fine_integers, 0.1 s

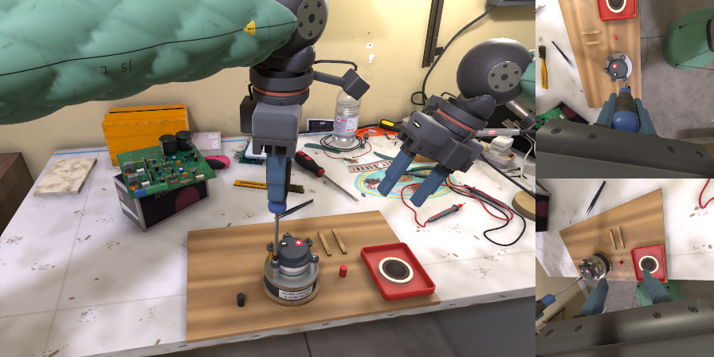R 627 -363 922, 15 40 -91, -33 -84 -42, 60. L 668 -150 992, 1 0 -100, -77 64 0, 29. Camera 342 65 1261, 71 -43 -56, -52 -86 1
62720,-36269,92245,-26620,5042,-1093,6001,66826,-15036,99157,-13360,28367,4,2884

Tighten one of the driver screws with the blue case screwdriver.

62725,-36262,92282,-26616,5034,-1095,6001,66816,-15012,98904,-5978,30820,43,0
